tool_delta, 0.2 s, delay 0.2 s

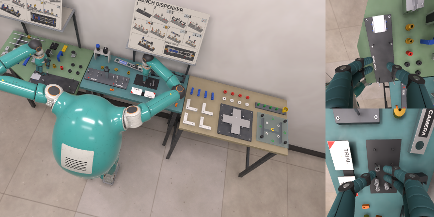R 89 1609 1116, 0 100 0, 18 0 98, 15, tips 0 -17 145, 12 16 146, -12 16 147. L -561 1513 1059, 0 100 1, 39 -1 92, 30, tips 0 24 146, 12 -23 146, -12 -23 146. Base. Camera 2462, 12 87 48, 99 -13 0

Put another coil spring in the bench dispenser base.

R500496502500500502501t500501500i500499500m500500500 L500500500500500500499t500500500i500500500m500500500 B500500500
